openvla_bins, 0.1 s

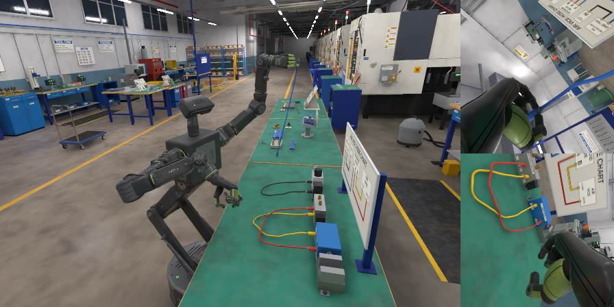R -7 216 1025, 4 98 -18, 100 -4 0, 14, tips 17 26 107, 17 68 108, 6 44 74, -10 40 66, -22 39 60. L 387 -493 1469, 100 3 1, 0 -36 93, 2, tips 18 -34 106, 19 -57 107, 7 -45 62, -10 -43 56, -22 -42 50. Base. Camera 743, -5 -93 -36

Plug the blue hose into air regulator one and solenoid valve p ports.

128 128 128 128 128 128 39 128 128 128 128 128 128 128 128 128 128 128 128 128 128 128 123 126 128 128 131 128 0 127 127 128 128 128 128 128 128 128 128 128 128 128 128 128 128 128 128
